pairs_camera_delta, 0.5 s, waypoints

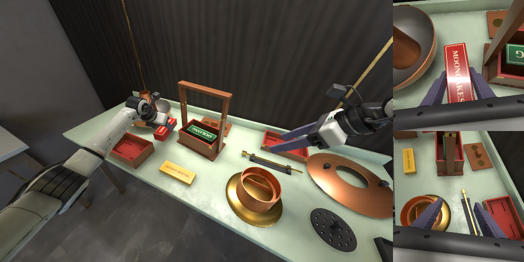R 294 41 460, -38 35 86, 75 -43 51, 80. L -166 -19 717, 18 28 94, 95 21 -25, 56. Base. Head -6 40. Camera 524, 0 -76 -64

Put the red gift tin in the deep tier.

R: position x=+0 y=-1 z=-1 | L: position x=+0 y=-14 z=-38 rotation rx=+0.3 ry=-9.9 rz=-8.4 grip=-10 | base forward=+0 left=+0 turn_left=+0.0
